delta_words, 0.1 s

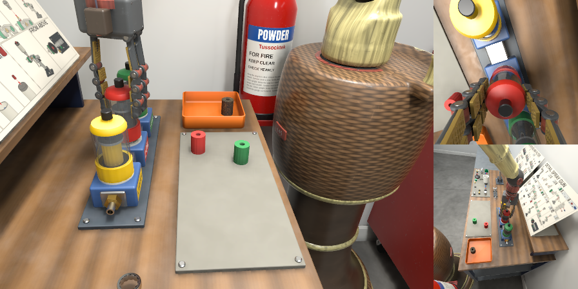R -163 251 540, 0 100 0, -98 0 21, 52. Camera 1242, 2 53 85, 100 -3 0

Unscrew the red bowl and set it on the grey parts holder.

R left 2 up 3 near 3 ccw 16 close 11
